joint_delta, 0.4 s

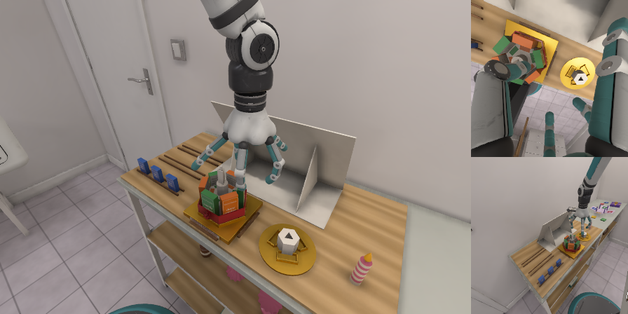R joints 36 36 113 1 31 92, 450 -284 206, 0 1 -100, -63 -78 -1, 95, tips 0 -61 147, 113 -36 129, 31 43 146, -31 43 146, -113 -36 129. Torso joints 874. Base. Camera 107 -462 497, 71 44 -55, 52 -86 -2

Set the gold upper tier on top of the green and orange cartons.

R544558440493501135479t500515500i500500500m495493500r504493500l500500500 B500500500
